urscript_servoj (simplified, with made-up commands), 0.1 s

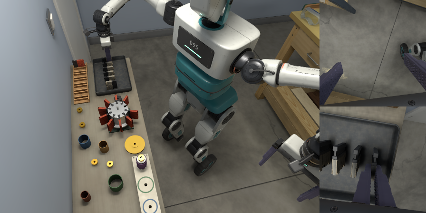R joints 99 94 -104 118 -93 86 -131, 327 -446 916, 0 0 -100, -41 -91 0, 8. L joints 35 119 -25 100 116 -99 -3, 275 549 1127, 0 0 -100, 0 -100 0, 128. Torso joints 380. Base. Camera 739 494 1812, -39 -45 -80, -79 62 4
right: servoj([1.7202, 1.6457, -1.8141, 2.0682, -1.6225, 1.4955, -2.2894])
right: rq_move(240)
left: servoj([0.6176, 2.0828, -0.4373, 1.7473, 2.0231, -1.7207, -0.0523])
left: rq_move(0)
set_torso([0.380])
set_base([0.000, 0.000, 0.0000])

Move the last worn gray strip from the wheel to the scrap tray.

right: servoj([1.7114, 1.6418, -1.8197, 2.0657, -1.6287, 1.4813, -2.2872])
right: rq_move(255)
